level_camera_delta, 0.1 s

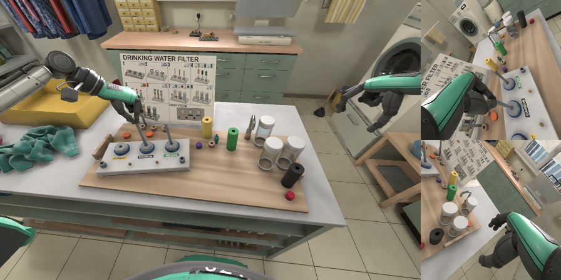R 379 270 329, -1 100 2, -39 -2 92, 68, tips 15 5 124, 24 89 125, 6 89 125, -10 40 66, -22 39 60. L -255 350 417, 1 100 1, -92 1 -40, 0, tips 14 -41 125, 17 -51 125, 6 -44 67, -10 -41 60, -22 -40 54. Base. Head 7 45. Camera 1392, 0 73 68, 100 1 0

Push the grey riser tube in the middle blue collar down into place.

R499500503500500500500t500500500i500501500m500500500r500500499l500500500 L498522499498500501500t501496499i500503499m500500501r500500500l501500500 B500500500
